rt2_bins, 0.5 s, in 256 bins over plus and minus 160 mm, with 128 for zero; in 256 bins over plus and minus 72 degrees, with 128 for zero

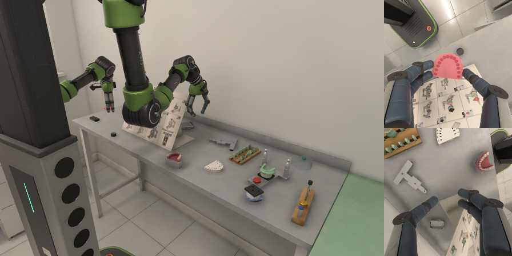R 519 -220 217, 0 -1 -100, -86 50 0, 37, tips 0 -27 145, 12 26 147, -12 26 147. L 412 246 191, -2 -1 -100, 67 74 -2, 53, tips 0 36 145, 12 -34 146, -12 -36 147. Base. Camera -476 -740 639, 80 44 -41, 49 -87 0

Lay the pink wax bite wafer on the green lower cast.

0 128 129 128 128 128 128 181 128 128 128 128 128 128 128 128 128 128 129 127 128 128 128 177 128 128 128 128 128 128 128 128 128 132 101 118
